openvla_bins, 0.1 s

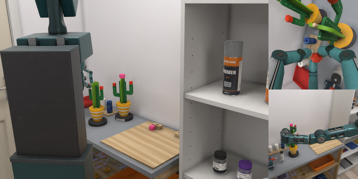R -258 -34 1789, 63 64 45, -67 74 -12, 19, tips 0 -13 148, 17 10 151, -19 11 151. Base. Camera 724, -3 -95 -30

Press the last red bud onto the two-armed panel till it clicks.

128 127 127 128 128 128 38 128 127 129 128 128 128 128 128 128 128 128 128
